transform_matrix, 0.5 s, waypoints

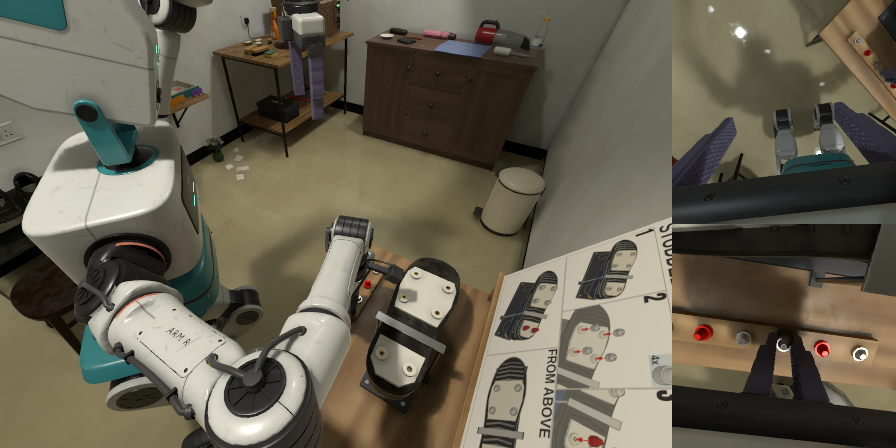R 399 -255 33, 0 0 -100, -79 -61 0, 18. L 433 81 387, 0 0 -100, 0 -100 0, 128. Base. Camera 251 -575 660, 25 67 -70, 93 -36 0
right matrix: 0.609 -0.793 -0.004 0.399 -0.793 -0.609 -0.002 -0.255 -0.001 0.004 -1.000 0.033; gripper: 0.018
left matrix: 1.000 0.002 0.000 0.433 0.002 -1.000 -0.001 0.081 0.000 0.001 -1.000 0.387; gripper: 0.128
base: 0.000 0.000 0.000

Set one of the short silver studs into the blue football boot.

right matrix: 0.636 -0.772 0.000 0.399 -0.772 -0.636 0.001 -0.255 -0.001 -0.001 -1.000 0.107; gripper: 0.010
